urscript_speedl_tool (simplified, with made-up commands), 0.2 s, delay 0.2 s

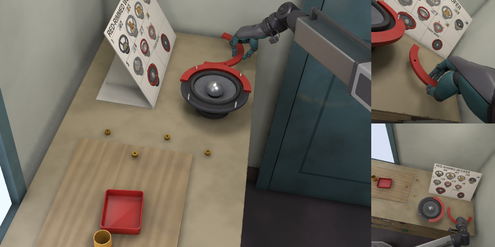R 261 996 1388, -10 99 2, -92 -10 39, 19, tips 15 35 121, 24 69 123, 6 69 122, -8 28 65, -17 31 56. Base. Camera 1059, 5 70 72, 100 -7 0

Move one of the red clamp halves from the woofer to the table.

speedl(in_tool([-0.003, -0.007, 0.053, 0.00, 0.00, 0.00]), a=5)
rq_move(243)
set_thumb([0.000, 0.000, 0.000])
set_index([0.000, 0.000, 0.000])
set_middle([0.000, 0.000, 0.000])
set_ring([0.000, 0.000, 0.000])
set_little([0.000, 0.000, 0.000])
set_base([0.000, 0.000, 0.00])
